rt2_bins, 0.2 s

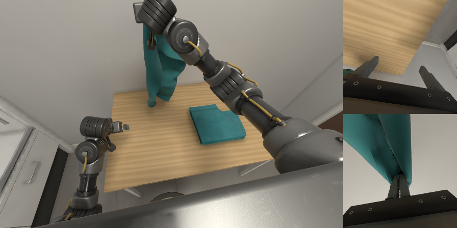R 708 -48 594, 96 0 -26, 0 100 0, 4. L 508 200 174, 47 0 -88, 0 100 0, 110. Base. Head -10 53. Camera 123 -13 762, 59 -11 -80, -18 -98 0

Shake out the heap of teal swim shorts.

0 128 128 128 128 128 128 255 128 128 128 128 128 128 0 128 128 128 128 128
